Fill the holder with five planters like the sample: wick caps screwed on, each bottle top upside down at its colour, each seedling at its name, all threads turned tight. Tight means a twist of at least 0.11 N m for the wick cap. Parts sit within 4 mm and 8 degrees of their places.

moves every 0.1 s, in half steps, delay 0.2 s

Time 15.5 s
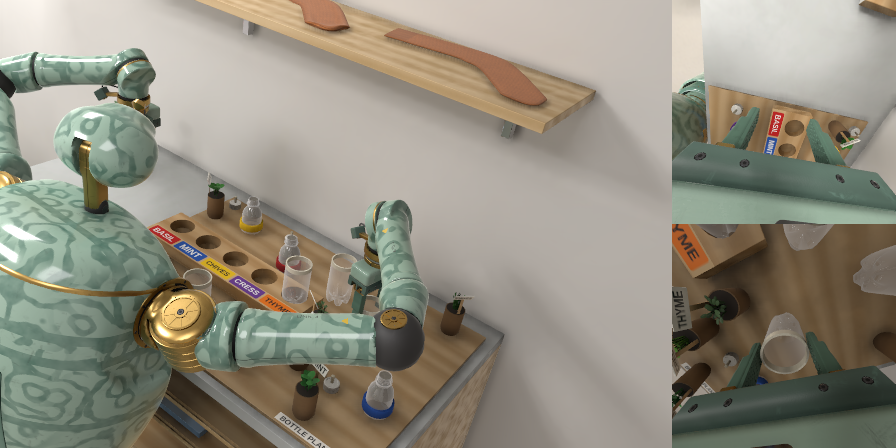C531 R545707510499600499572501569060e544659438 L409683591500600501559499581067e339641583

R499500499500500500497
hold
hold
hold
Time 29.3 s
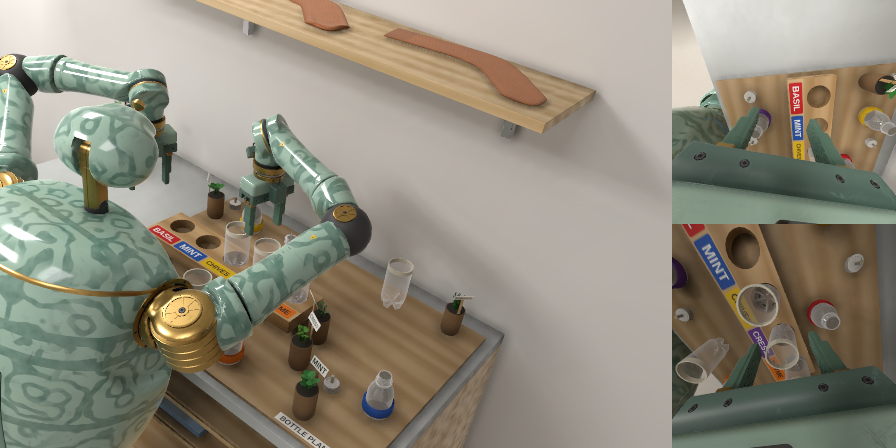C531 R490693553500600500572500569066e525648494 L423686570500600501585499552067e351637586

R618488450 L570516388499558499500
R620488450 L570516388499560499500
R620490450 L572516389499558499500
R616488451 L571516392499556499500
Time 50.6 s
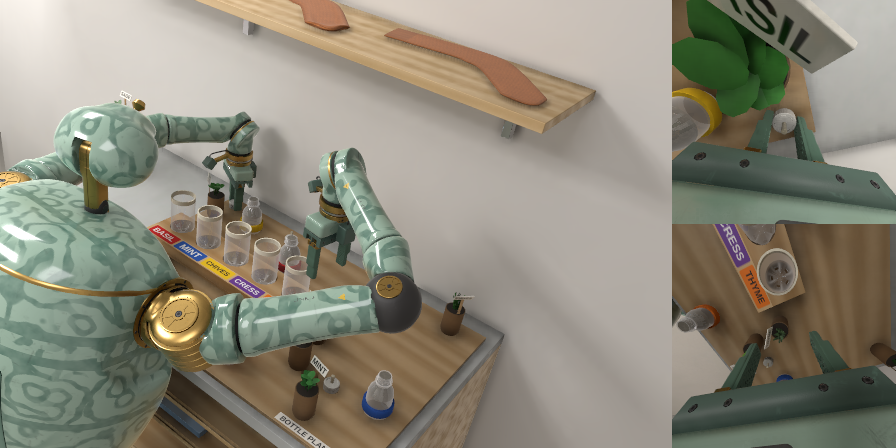C531 R521687516500600499572501569069e542650449 L464725631499600501460499592030e406665588

L520406460
L536424428
L547446410
L547460410
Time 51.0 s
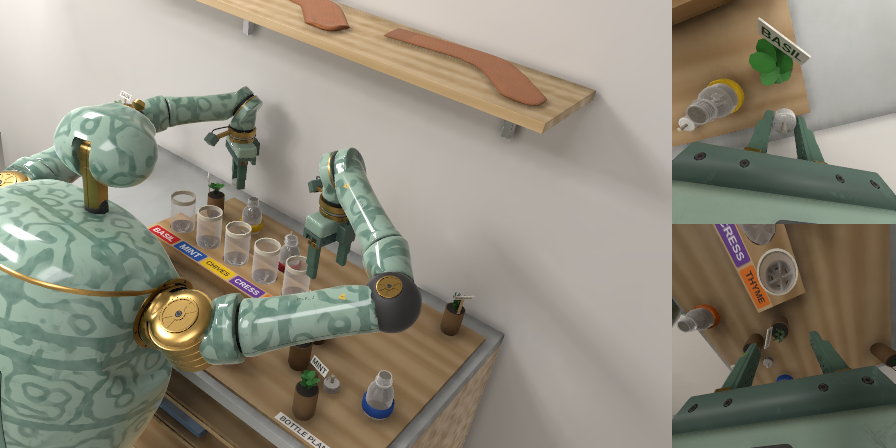C531 R521687516500600499572501569069e542650449 L465707628500600501460499592030e407655586

L536474428
L524482450
L511490473
hold
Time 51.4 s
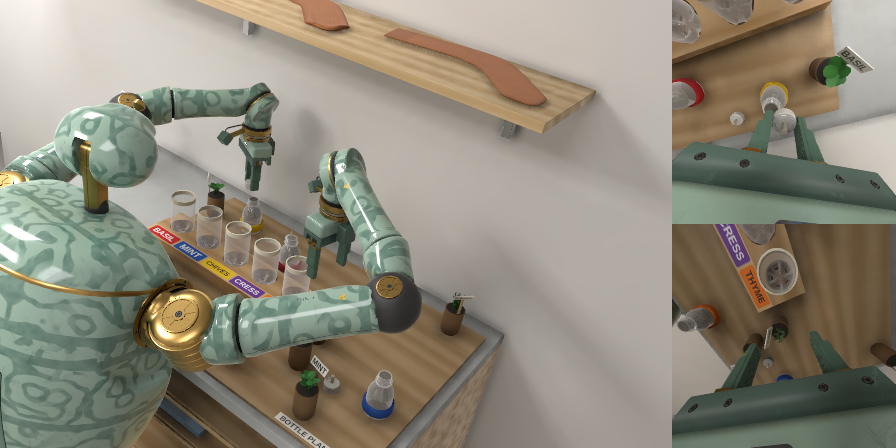C531 R521687516500600499572501569069e542650449 L475698610499600502460498592030e409648582

hold
hold
L500516500
L501532501
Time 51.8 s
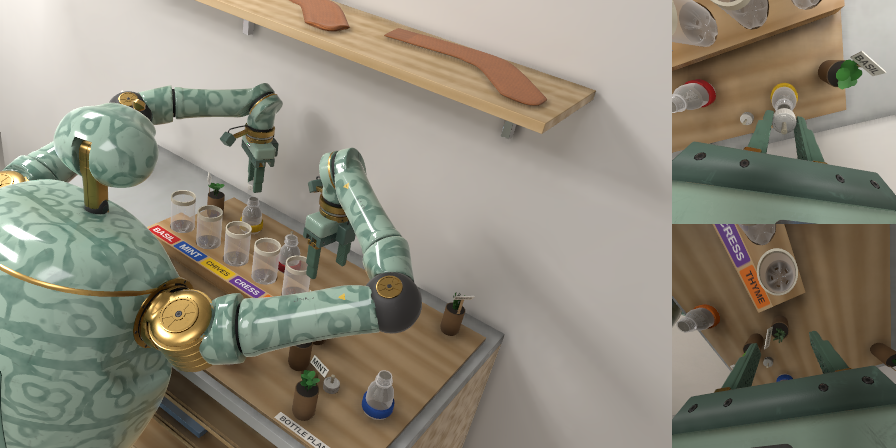C531 R521687516500600499572501569069e542650449 L477697607500600501460499592030e409647581

L501536501
L500530500
L499524499
L499516499
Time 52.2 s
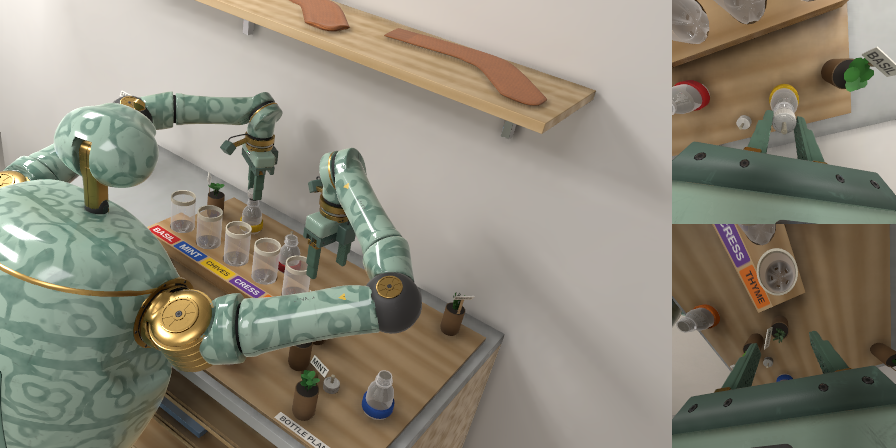C531 R521687516500600499572501569069e542650449 L477703607500600501460499592030e409650582

L499508501
hold
hold
hold
L499504499500526500500
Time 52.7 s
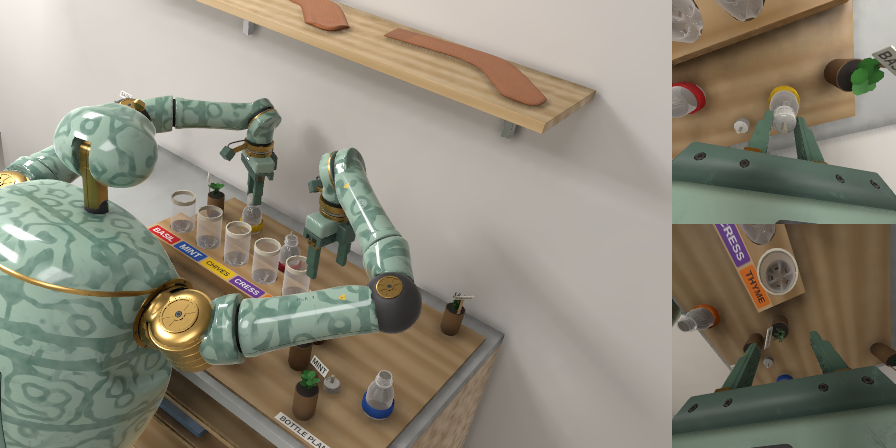C531 R521687516500600499572501569069e542650449 L477706607500600501460499592030e409652583

L499506499500554500500
L499506499500580500500
L499506499501598501500
L499508499501606501500
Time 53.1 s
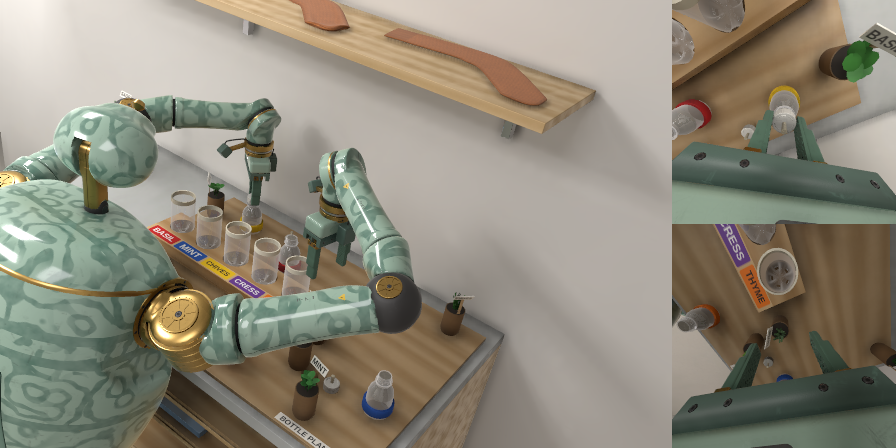C531 R521687516500600499572501569069e542650449 L477706607500600501484499599030e409652583

L497506500500608500500
L497506500500606500500
L497508500501608501500
L499508501501608501500
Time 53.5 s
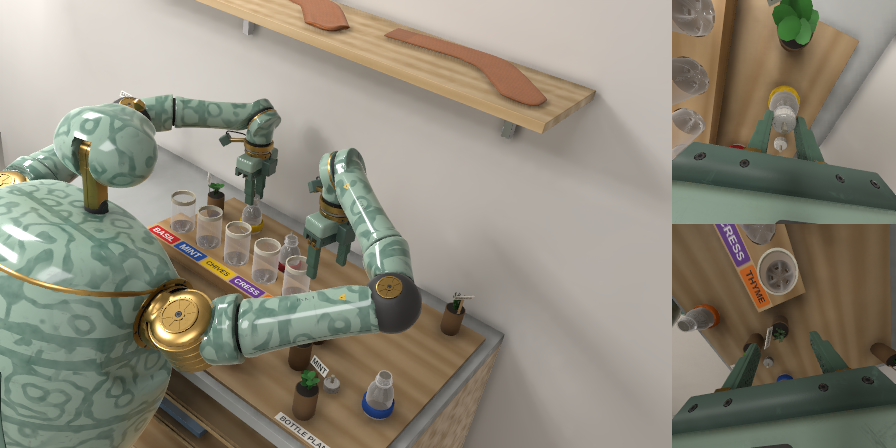C531 R521687516500600499572501569069e542650449 L477706607500600501565499576030e409651583

L499508501500608500500
L499506501500606500500
L499506501501608499500
L499506501501608499500
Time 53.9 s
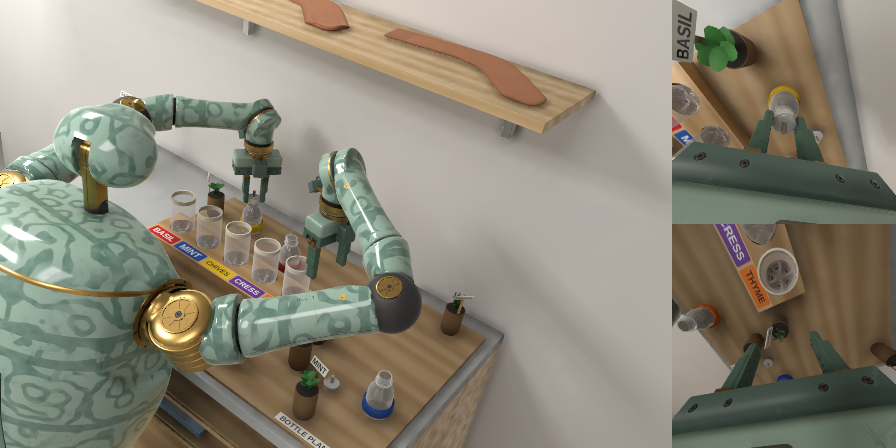C531 R521687516500600499572501569069e542650449 L477706607500600501598500518030e409651583

L499506501500608500500
L499508501501608501500
L499506501501608499500
L499506501500606500500
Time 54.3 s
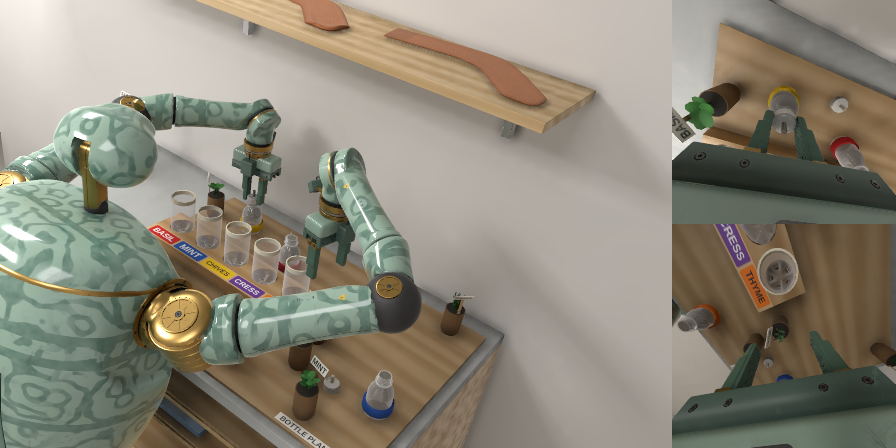C531 R521687516500600499572501569069e542650449 L477707607499600501582501443030e409650583

L499506501500606500500
L499506501500606500500
L499506501500608500500
L499506501500608500500
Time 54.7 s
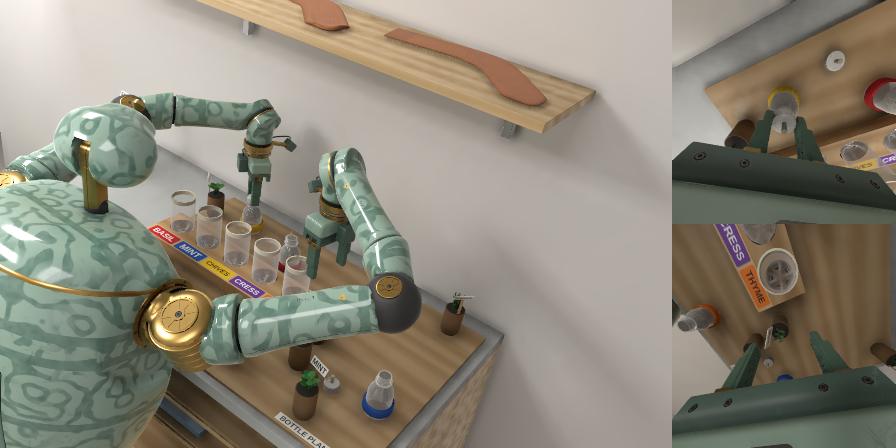C531 R521687516500600499572501569069e542650449 L477707607500600501519501402030e409650583

L499506501500608500500
L499506501500608500500
L500506500500608500500
L500506500500608500500
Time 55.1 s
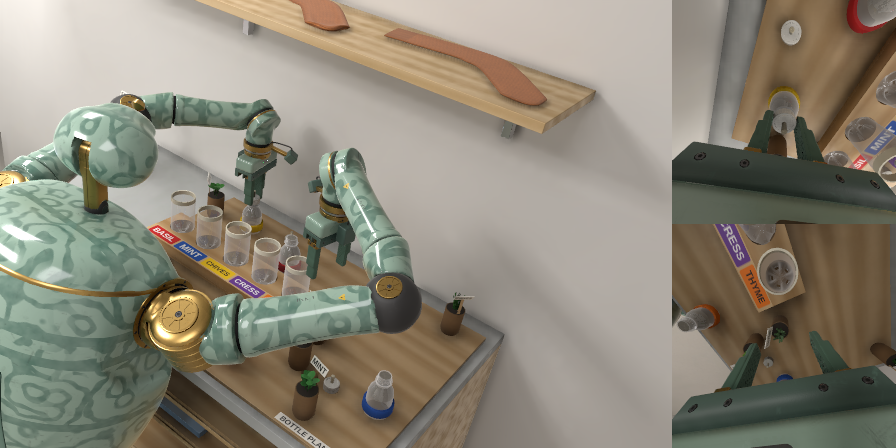C531 R521687516500600499572501569069e542650449 L477707607500600501444501417030e409649583

L500506500500608500500
L500506500500608500500
L500506500501606501500
L500506500500596500500
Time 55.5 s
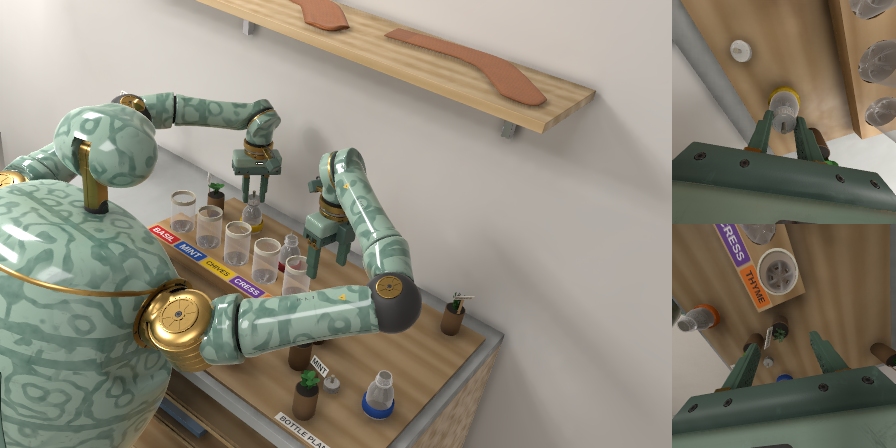C531 R521687516500600499572501569069e542650449 L477707607500600501402500480030e409649582

L500506500500578500500
L500506500500546500500
hold
hold
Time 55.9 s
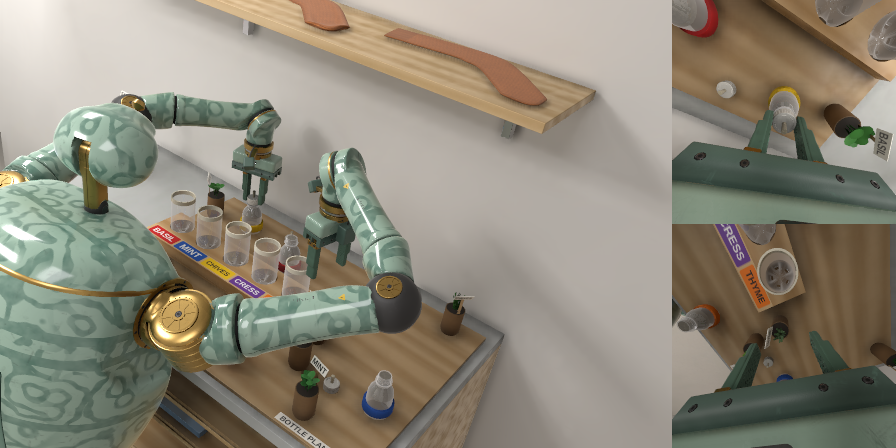C531 R521687516500600499572501569069e542650449 L477707607500600501410499543030e409649582

hold
R486490508508500512500 L497486494499500496500
R470476517518500525500 L495462483492498488500
R448456527531500542500 L489434453477490472500
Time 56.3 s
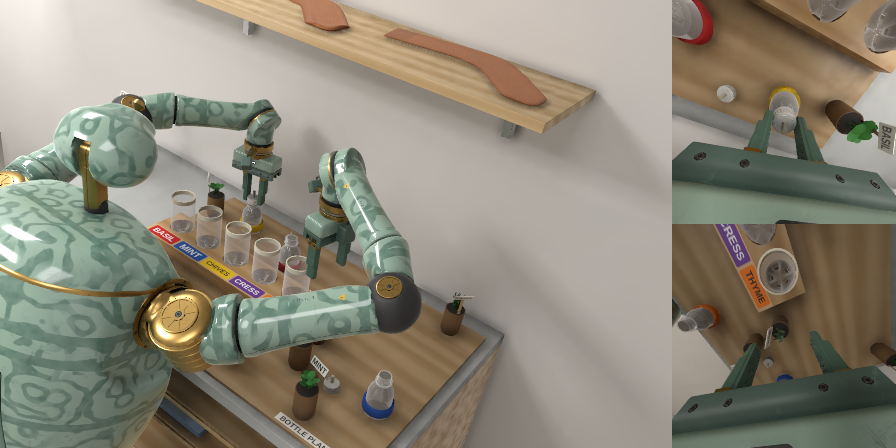C531 R521687516499600500572501569069e542650449 L477707607500600501410499544030e410649582

R428440534542500557500 L481418424462484456500
R414426542553500568500 L475408409452482446500
R408414548560500578500 L472400400444480440500
R407406546561500583500 L471396396437482441500e372550533
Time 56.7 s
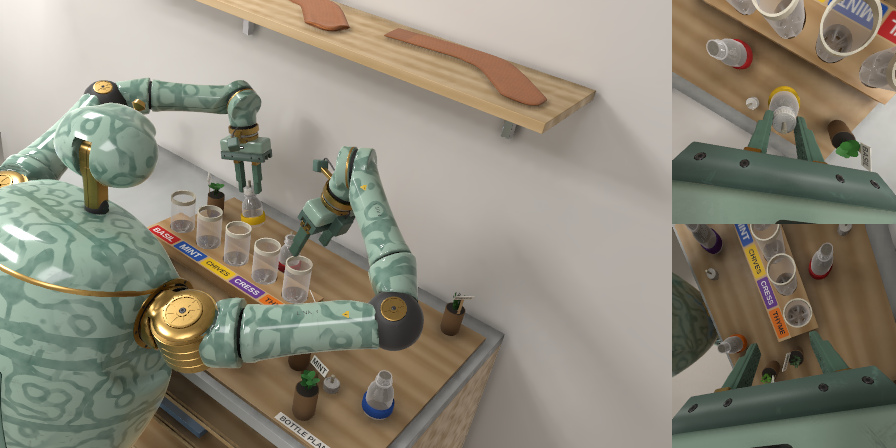C531 R509677523466591524571508570069e543656447 L475693596524596483410529534030e395646588

R409402544561500583500 L469394397435484443500
R418406538557500578500 L468390398434486444500
R432418533550500568500 L465390401432490445500
R451438524538500552500 L465396407435494448500
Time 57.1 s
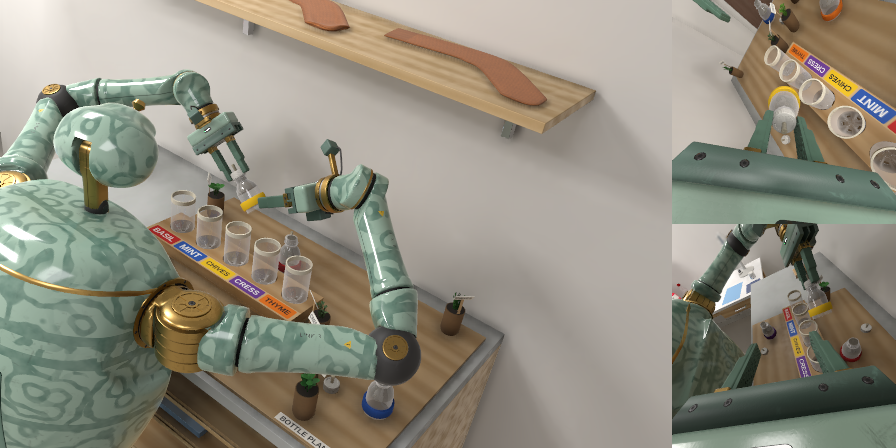C531 R489658532427541554564516575069e545670443 L469672574564562455430572500030e368655595

R468458516526500536500 L466406420441496454500
R483478508513500520500 L474426440453498465500e466544496
L482450460468500475500
L491476478483500488500
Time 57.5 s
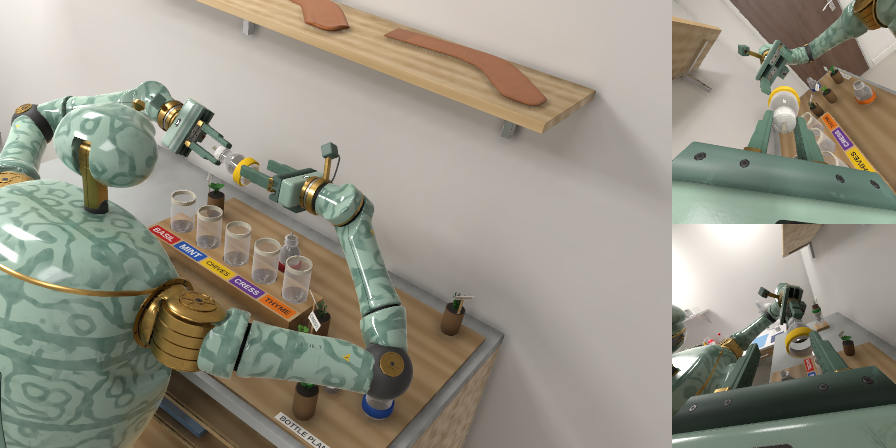C531 R480646537419501559558518579069e545683446 L462650554581510442461583460030e351670595

L496492493493500496500
hold
R499500499
L501500499
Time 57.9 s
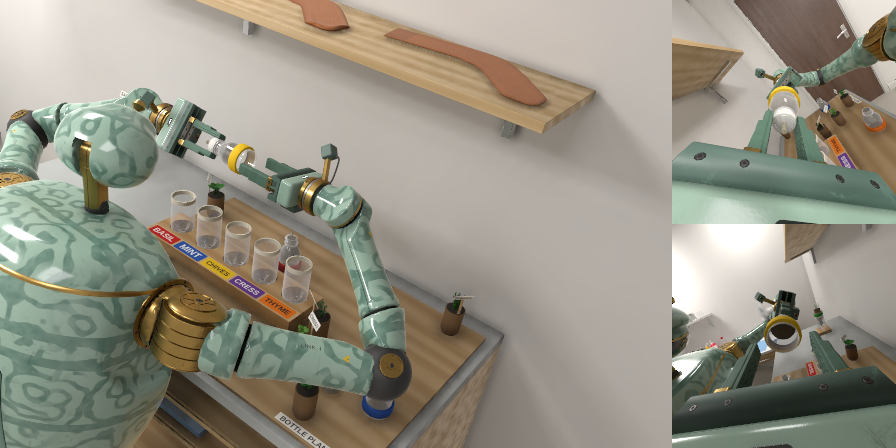C531 R480646537419500559558518579069e545683446 L461646552581501441466582454030e350672595

hold
hold
R500500497
hold
hold
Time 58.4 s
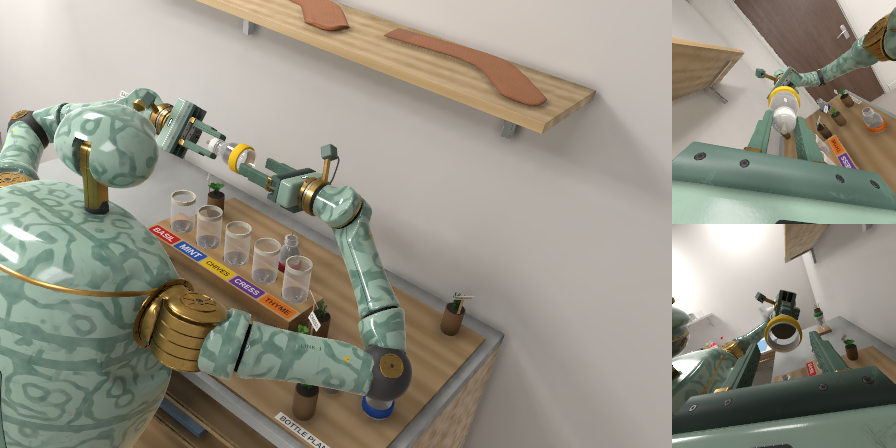C531 R480646537419500559558518579069e545683446 L461646552581501441466582454030e350673595

hold
R483498511e501488510
R465498522e501484527
R458498526e500488535
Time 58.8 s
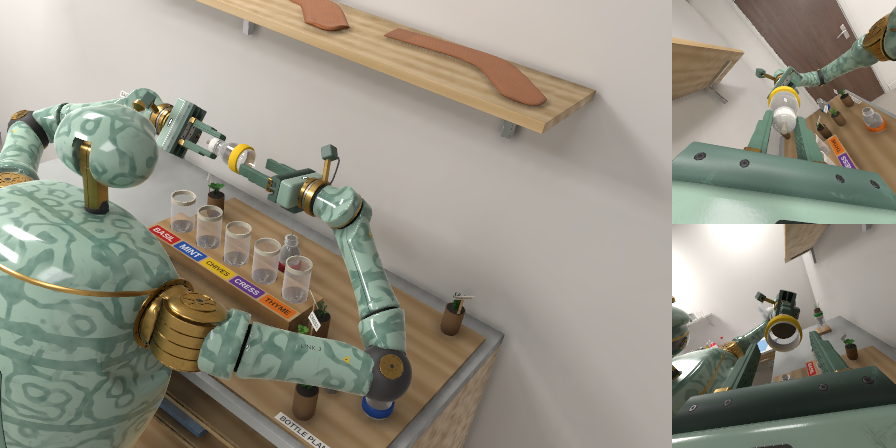C531 R480646537419500559558518579069e545683446 L461646552581501441466582454030e350673595

R465500524e499492534
R478498515e501494521
Re500496508
hold
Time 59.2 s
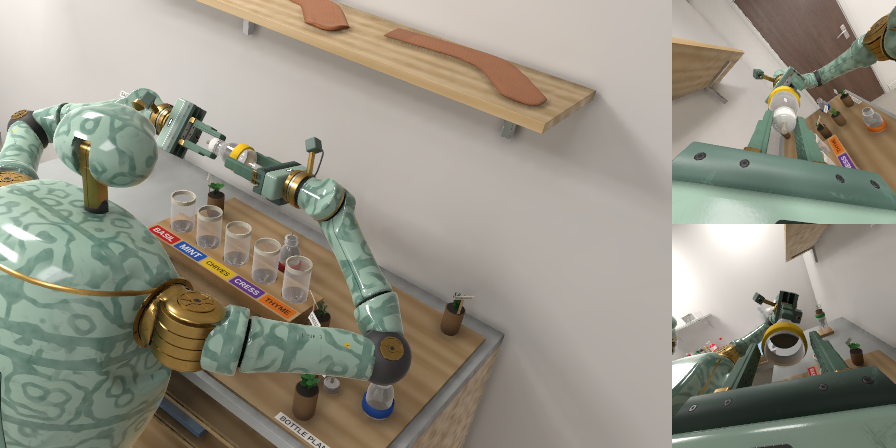C531 R472646543419500559558518579069e545681452 L461647552581501441466582454030e350673595

R500500497500502500497
R499500499500500500497
R499500499501500499497
hold
